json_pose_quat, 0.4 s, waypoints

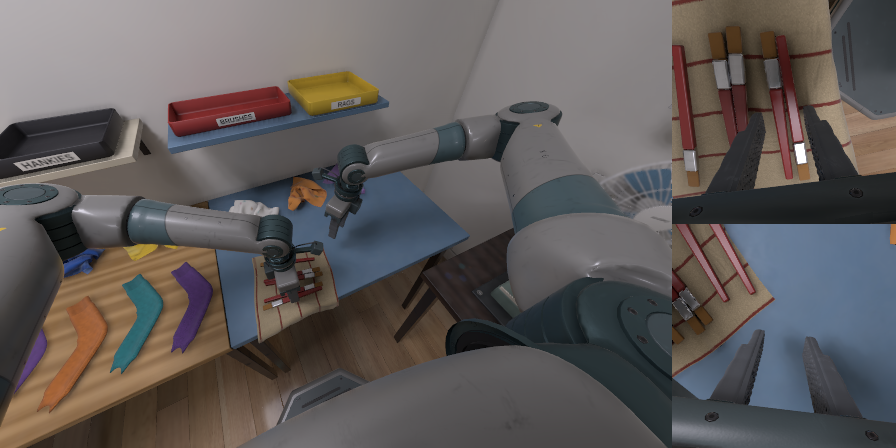R 547 -209 96, 14 10 -99, 61 -79 0, 43. L 432 -23 31, 1 0 -100, -100 6 0, 43. Base. Head -23 49. Camera 128 -32 650, 60 -25 -76, -38 -92 0
{"right": {"position": [0.547, -0.209, 0.096], "rotation": [0.026, -0.942, -0.324, -0.082], "gripper": 0.043}, "left": {"position": [0.432, -0.023, 0.031], "rotation": [0.002, -0.686, 0.728, -0.001], "gripper": 0.043}, "base": [0.000, 0.000, 0.000], "head": [-0.395, 0.858]}

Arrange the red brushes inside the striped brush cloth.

{"right": {"position": [0.547, -0.209, 0.095]}, "left": {"position": [0.431, -0.023, 0.017]}}
